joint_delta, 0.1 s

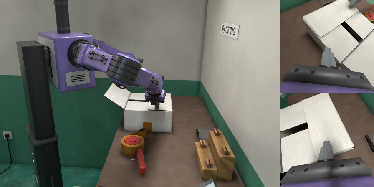R joints 65 96 89 134 64 34 -8, 425 -267 149, 49 42 -76, 65 -76 0, 0. L joints 90 40 72 97 108 46 -62, 512 20 168, 2 -67 -74, -100 -4 1, 0. Torso joints 819. Base. Camera -286 -1157 601, 53 78 -32, 83 -56 1

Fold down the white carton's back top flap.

R500499500498500500500501 L477559522489543616281501
